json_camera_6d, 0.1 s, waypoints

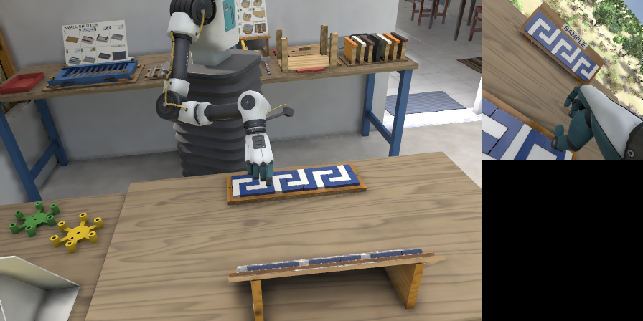R 73 57 1097, 8 85 52, 10 52 -85, 25, tips 16 19 106, 17 74 108, 7 43 74, -10 40 66, -22 39 60. Base. Camera 1536, -8 -85 -52
{"arm": {"position": [0.073, 0.057, 1.097], "rotation": [0.992, -0.117, 0.040, 0.095, 0.515, -0.852], "gripper": 0.025, "thumb": [0.016, 0.019, 0.106], "index": [0.017, 0.074, 0.108], "middle": [0.007, 0.043, 0.074], "ring": [-0.010, 0.040, 0.066], "little": [-0.022, 0.039, 0.060]}, "base": [0.000, 0.000, 0.000]}

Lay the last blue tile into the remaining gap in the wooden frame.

{"done": true}
